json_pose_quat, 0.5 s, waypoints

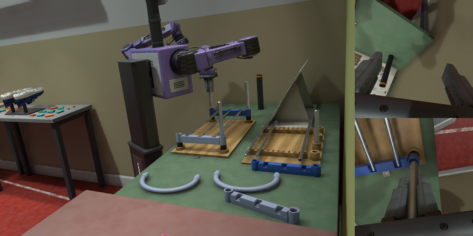R 332 -34 191, -1 0 -100, -50 86 0, 16. L 424 276 371, 32 -22 -92, 56 83 0, 94. Base. Camera -749 -1447 543, 49 83 -27, 84 -54 -12
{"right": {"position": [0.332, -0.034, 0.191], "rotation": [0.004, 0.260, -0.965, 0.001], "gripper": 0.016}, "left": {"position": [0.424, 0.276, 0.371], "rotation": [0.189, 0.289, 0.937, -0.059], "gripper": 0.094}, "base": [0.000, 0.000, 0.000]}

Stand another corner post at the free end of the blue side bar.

{"right": {"position": [0.332, -0.034, 0.156], "rotation": [0.003, 0.261, -0.965, 0.001], "gripper": 0.000}}
